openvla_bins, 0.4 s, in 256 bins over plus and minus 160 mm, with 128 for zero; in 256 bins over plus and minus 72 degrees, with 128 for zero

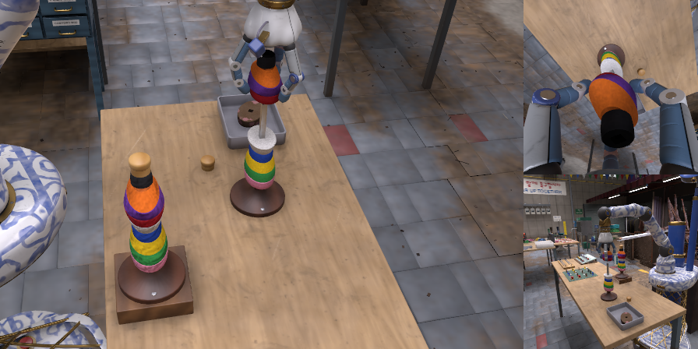R 11 -153 980, -7 74 66, -68 -52 51, 60, tips 0 -37 147, 32 19 147, -34 20 146. Base. Camera 1610, 6 -74 -67

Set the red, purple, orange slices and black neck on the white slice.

128 133 132 128 128 128 81 128 128 128 128 128 128 128 128 128 128 128 128
